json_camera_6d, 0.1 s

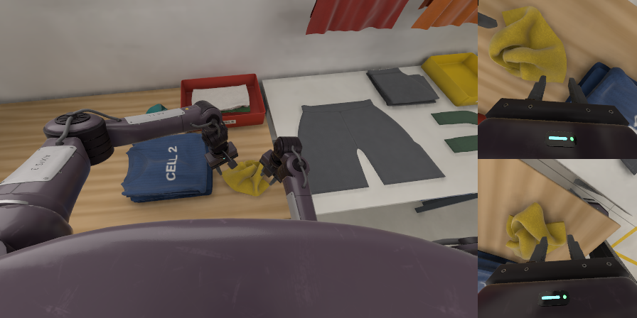R 114 75 747, -16 53 83, 65 69 -31, 40. L -52 39 764, 11 54 83, -87 46 -19, 45. Base. Head 0 62. Camera 772, 0 -47 -88
{"right": {"position": [0.114, 0.075, 0.747], "rotation": [0.741, -0.495, 0.455, 0.652, 0.692, -0.310], "gripper": 0.040}, "left": {"position": [-0.052, 0.039, 0.764], "rotation": [0.485, 0.701, -0.523, -0.867, 0.462, -0.186], "gripper": 0.045}, "base": [0.000, 0.000, 0.000], "head": [0.001, 1.082]}

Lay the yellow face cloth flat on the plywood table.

{"right": {"position": [0.114, 0.075, 0.747], "rotation": [0.741, -0.495, 0.455, 0.652, 0.692, -0.310], "gripper": 0.040}, "left": {"position": [-0.052, 0.040, 0.765], "rotation": [0.485, 0.701, -0.523, -0.867, 0.462, -0.185], "gripper": 0.045}, "base": [0.000, 0.000, 0.000], "head": [0.001, 1.081]}
